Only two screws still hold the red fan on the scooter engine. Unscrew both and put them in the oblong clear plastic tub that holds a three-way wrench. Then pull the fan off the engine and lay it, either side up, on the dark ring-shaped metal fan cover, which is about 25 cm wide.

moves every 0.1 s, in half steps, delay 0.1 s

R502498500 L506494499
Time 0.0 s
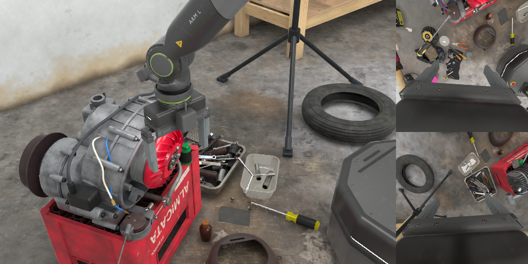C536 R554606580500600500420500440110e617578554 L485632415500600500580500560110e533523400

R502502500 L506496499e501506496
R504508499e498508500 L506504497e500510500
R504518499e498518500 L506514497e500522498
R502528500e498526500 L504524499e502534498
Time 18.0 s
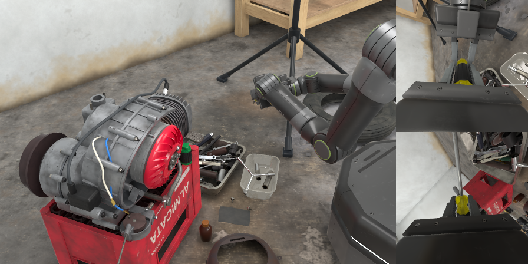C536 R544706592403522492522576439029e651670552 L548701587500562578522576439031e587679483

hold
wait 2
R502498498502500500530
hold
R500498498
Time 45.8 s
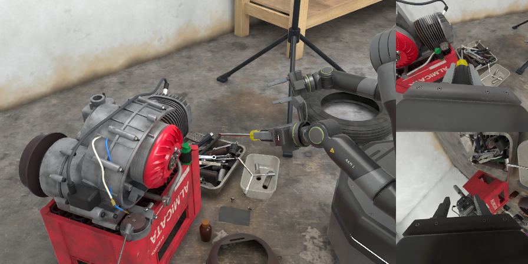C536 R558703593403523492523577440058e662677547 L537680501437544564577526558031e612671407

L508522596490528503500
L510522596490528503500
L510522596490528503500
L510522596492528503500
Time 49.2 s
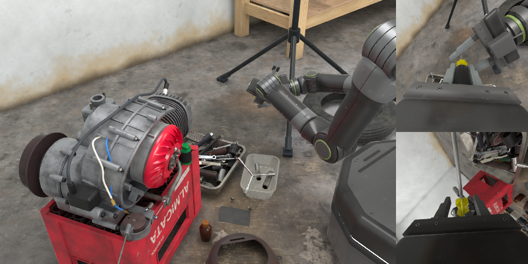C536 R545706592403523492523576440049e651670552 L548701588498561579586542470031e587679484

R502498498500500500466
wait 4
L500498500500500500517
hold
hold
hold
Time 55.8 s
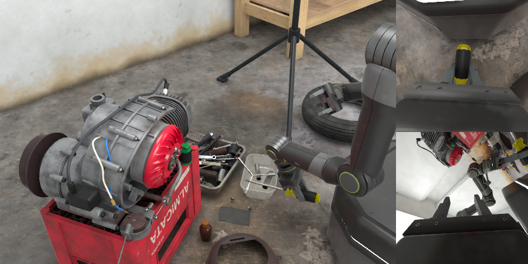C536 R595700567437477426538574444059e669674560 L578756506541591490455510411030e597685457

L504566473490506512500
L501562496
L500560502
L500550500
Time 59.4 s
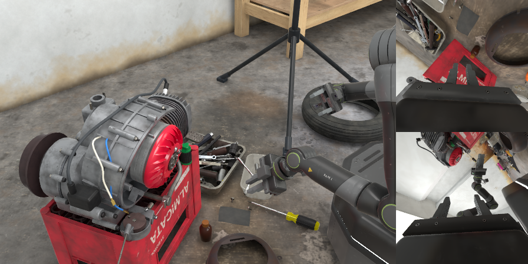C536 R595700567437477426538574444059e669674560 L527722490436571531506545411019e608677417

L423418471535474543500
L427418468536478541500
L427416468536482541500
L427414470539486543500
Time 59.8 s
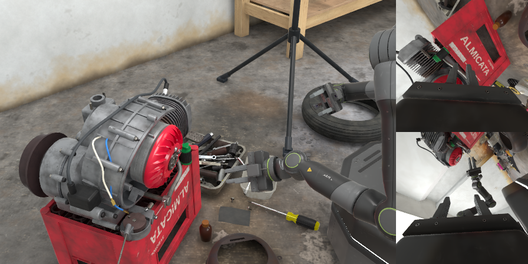C536 R595700567437477426538574444059e669674560 L510705483414539533504569428019e603673409

L431418472541492543500
L435420473541500543500
L440426479540506541500
L445436484536508535500
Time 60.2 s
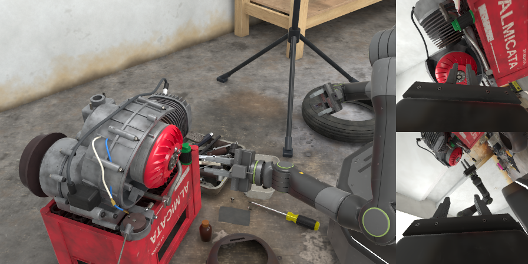C536 R595700567437477426538574444059e669674560 L495687477407500536481585451019e592669403

L450450493526508524500
L454470507514504512500
L464486513
L481494509
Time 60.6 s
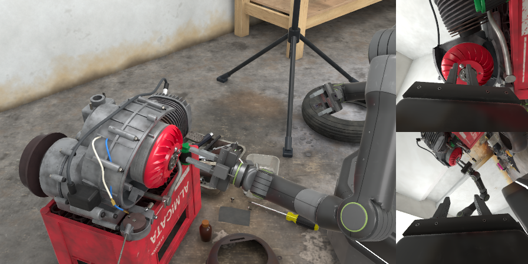C536 R595700567437477426538574444059e669674560 L484679477410481539467588467019e580666403

L494496503
hold
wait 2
L500498500
L496496499
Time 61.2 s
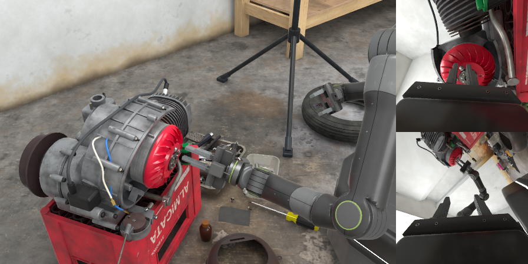C536 R595700567437477426538574444059e669674560 L483678478410481539467588467019e578667404

L494496499
L494496501
L496496501
L496496503
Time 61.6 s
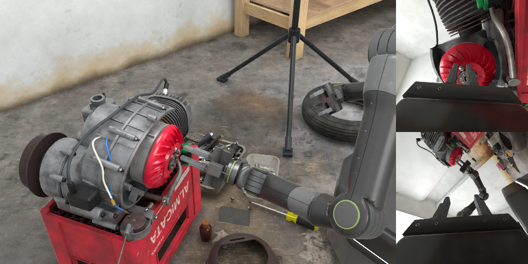C536 R595700567437477426538574444059e669674560 L481678478410481539467588467019e577666404

hold
L498496502
L496496501
hold
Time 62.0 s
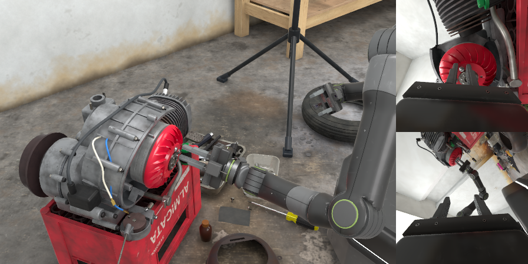C536 R595700567437477426538574444059e669674560 L481678479410481538467588467019e576666405

L498498502
L498498502
L496496503
L496496501
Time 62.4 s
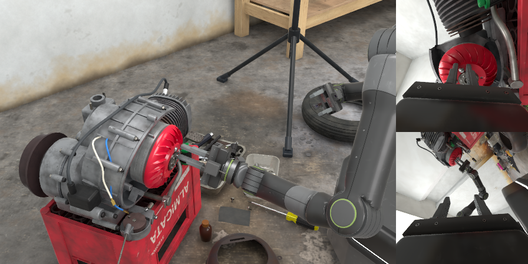C536 R595700567437477426538574444059e669674560 L480678479410481538467588467019e575666405

L496496501
hold
L502498500
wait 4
L500498500
L500498500500500500489
L502498498498502502500
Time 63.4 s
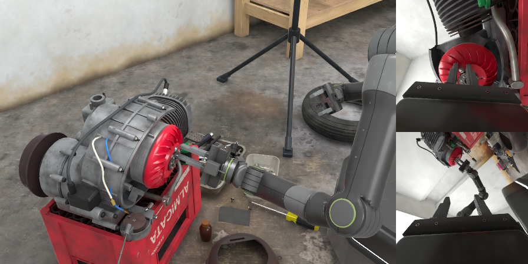C536 R595700567437477426538574444059e669674560 L479678479410481538467588467019e575666405

L504500497
L504498497529506488500
L504492499570516469500
L502492500595520460500
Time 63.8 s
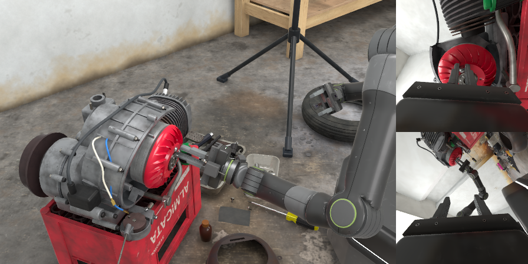C536 R595700567437477426538574444059e669674560 L480677479410481539472594482013e575666405

L502490498601522457500
L501490496603522456495
L501490496603520456510
L501492496570514469507
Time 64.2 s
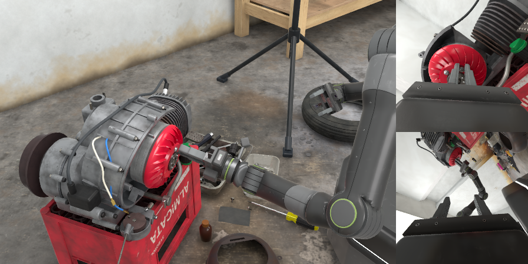C536 R595700567437477426538574444059e669674560 L480676478410480539506583556012e575665404

hold
L502498500473494512500
L502500502430484533500
L501504504405480542500
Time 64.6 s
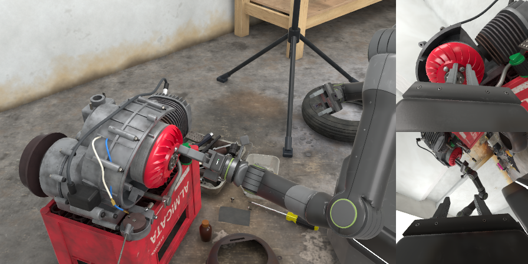C536 R595700567437477426538574445059e669674560 L480676478410481539509580560019e575665403

L501506504399478543500
L500506502399478543500
L500506500401480543489
L500504500430486531500
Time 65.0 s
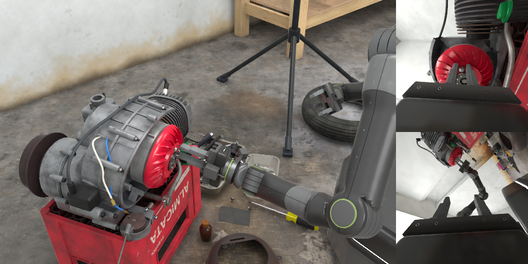C536 R595700567437477426538574444059e669674560 L480677479410480539474596488014e575666404

L500502500470494513500
L502498500523504489500
L502494500572516469495
L502492500597520459500
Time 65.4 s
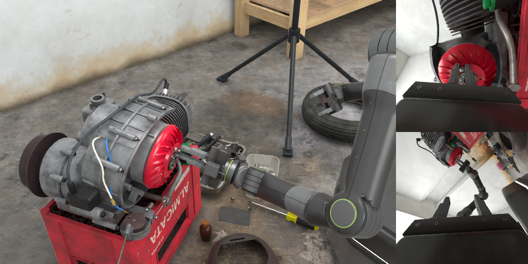C536 R595700567437477426538574444059e669674560 L480677479410480539472594482012e575666405

L502490498601522457500
L502490498603522456500
L501490496601522457510
L501492496570516469507
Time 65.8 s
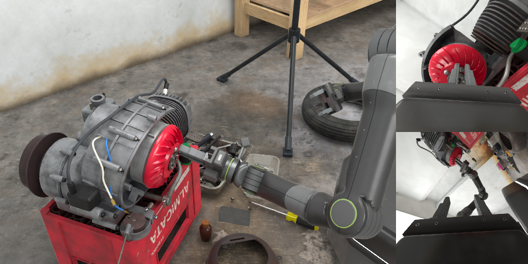C536 R595700567437477426538574444059e669674560 L480676478410480539506583556012e575665404

L502494498527506490500
L502496502473494512500
L501500504430484531500
L501504504407480542500
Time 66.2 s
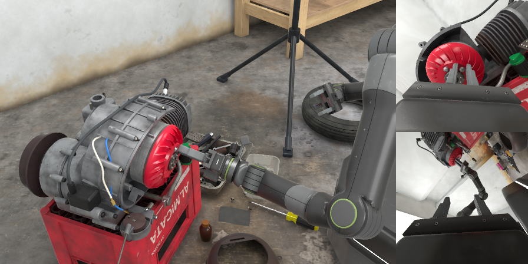C536 R595700567437477426538574445059e669674560 L480676478410481539509580560019e575665403

L501506504399478543500
L500506500399478543500
L500506500401480543489
L500504500430486531500
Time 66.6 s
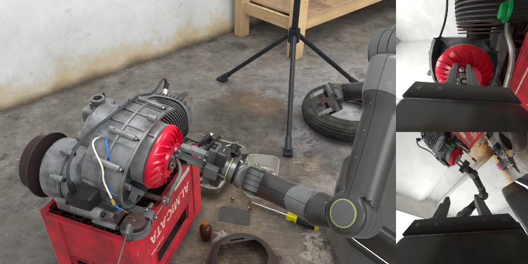C536 R595700567437477426538574444059e669674560 L480677479410480539474596488014e575666404

L500502500470494513500
L502498500521504491500
L502494502570516469495
L504492499597522457500
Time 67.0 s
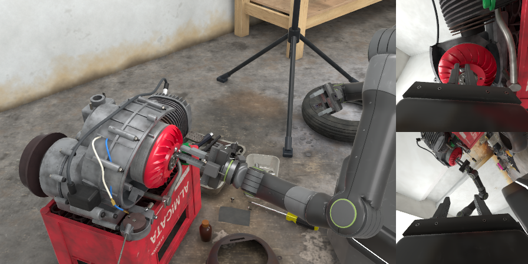C536 R595700567437477426538574444059e669674560 L480677479410480539471594481013e575666405

L502490500603522456500
L502490498603522456500
L501490496601522457510
L501492496570516469506
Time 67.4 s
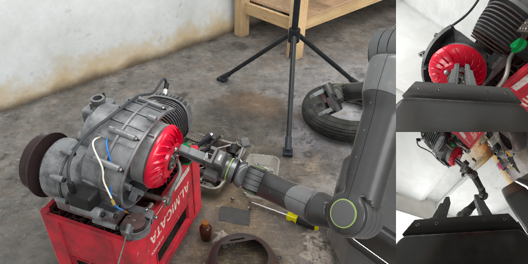C536 R595700567437477426538574444059e669674560 L480676478410480539506583556012e575665404

L502494498527506490500
L502498502473494512500
L503500504430484531500
L501504504407480540500
